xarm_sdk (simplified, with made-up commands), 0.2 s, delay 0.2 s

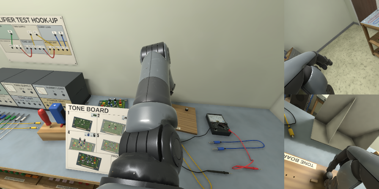R 73 -647 37, 1 5 -100, 46 89 5, 5, tips 17 31 123, 25 62 125, 6 44 74, -13 41 66. L 556 241 384, 0 0 -100, -100 0 0, 96, tips 17 13 122, 29 -106 123, 6 -107 125, -18 -107 121. Base. Head -83 35. Camera 61 -88 608, 10 -81 -58, -99 -12 0
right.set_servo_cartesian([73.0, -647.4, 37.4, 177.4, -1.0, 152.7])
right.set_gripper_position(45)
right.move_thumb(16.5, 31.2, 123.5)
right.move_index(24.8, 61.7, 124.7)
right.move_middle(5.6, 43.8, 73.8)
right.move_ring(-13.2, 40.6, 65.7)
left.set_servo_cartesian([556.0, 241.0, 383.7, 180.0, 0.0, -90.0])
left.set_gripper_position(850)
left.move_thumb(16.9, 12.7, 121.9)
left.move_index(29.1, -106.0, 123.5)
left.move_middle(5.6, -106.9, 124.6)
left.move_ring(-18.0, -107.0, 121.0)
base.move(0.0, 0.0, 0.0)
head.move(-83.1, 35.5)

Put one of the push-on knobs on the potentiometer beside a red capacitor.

right.set_servo_cartesian([113.5, -654.5, 70.0, 177.4, -0.9, 152.7])
right.set_gripper_position(0)
right.move_thumb(17.5, 41.4, 120.8)
right.move_index(23.8, 51.1, 121.7)
right.move_middle(5.6, 43.9, 69.5)
right.move_ring(-13.2, 40.6, 61.4)
left.set_servo_cartesian([556.0, 241.7, 383.7, 180.0, 0.0, -90.0])
head.move(-82.9, 35.5)
